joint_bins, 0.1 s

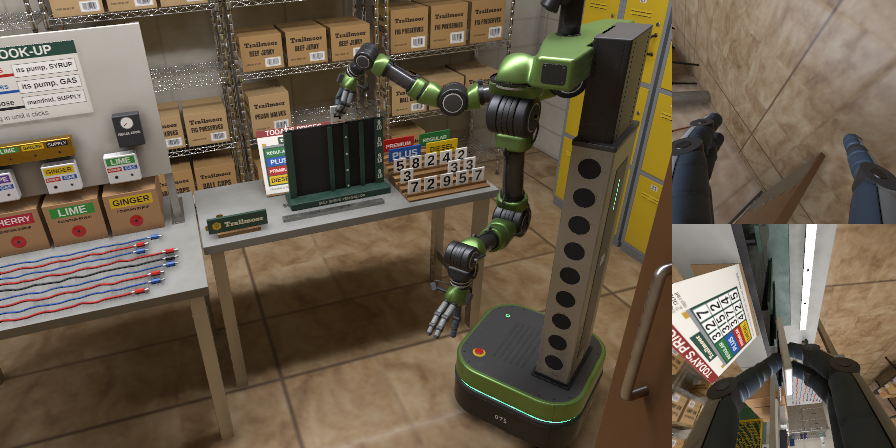R joints -25 72 50 -21 -82 -117, 804 113 1107, 22 38 -90, -84 55 3, 1, tips 0 -9 145, 12 10 146, -12 10 147. L joints 90 -17 121 0 -107 -1, 86 563 693, 1 59 -81, -2 -81 -59, 126, tips 0 75 145, 12 -74 147, -12 -74 147. Torso joints 501. Base. Camera -478 1674 1760, 56 -66 -49, -78 -62 -6

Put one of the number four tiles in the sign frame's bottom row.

129 130 121 129 132 128 0 128 128 128 128 128 128 128 128 128 128 128 128 128 128 128 255 128 128 128 128 128 128 128 128 128 128 128 128 128
